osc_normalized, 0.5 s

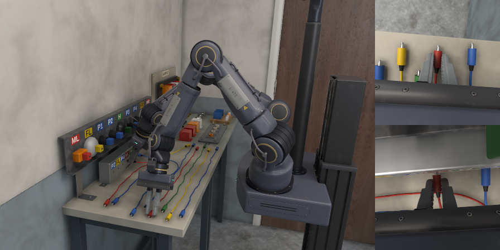R 617 43 51, 39 0 -92, 0 -100 0, 13. L 416 337 16, 0 41 -91, 100 0 0, 12. Base. Camera 81 1189 571, 24 -93 -28, -96 -26 3

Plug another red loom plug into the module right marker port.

[0.006, -0.002, -0.002, 0.000, 0.000, 0.000, 1.00, 0.002, -0.001, -0.001, 0.000, 0.000, 0.000, 1.00, -0.002, 0.000, 0.000]
